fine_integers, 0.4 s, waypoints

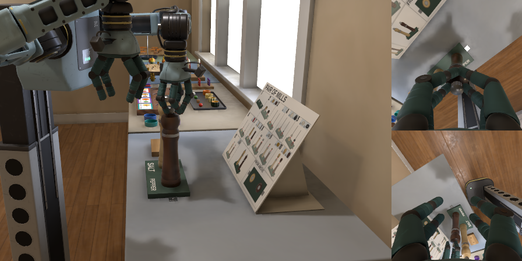R 314 -361 342, 0 0 -100, -98 21 0, 48, tips 18 -32 131, 19 32 131, -19 32 131, -19 -32 131. L 395 -121 246, 0 1 -100, -47 -89 -1, 0, tips 19 8 127, 19 -2 124, -19 -16 131, -19 17 130. Base. Camera 572 -1211 542, -10 95 -31, 99 11 1
31373,-36106,34174,-19690,24459,40,4814,1828,-3184,13102,1857,3250,13138,-1857,3229,13142,-1857,-3230,13126,39512,-12120,24587,-30445,7519,30,0,1864,831,12653,1857,-218,12444,-1857,-1624,13063,-1857,1690,13041,0,0,0

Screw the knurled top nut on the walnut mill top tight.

31374,-36111,34178,-19696,24465,33,4803,1824,-3179,13106,1857,3241,13145,-1857,3220,13149,-1857,-3222,13132,39346,-12432,24622,-29647,10153,56,0,1864,1223,12855,1857,-693,12645,-1857,-532,12665,-1857,570,12640,1,-6,4
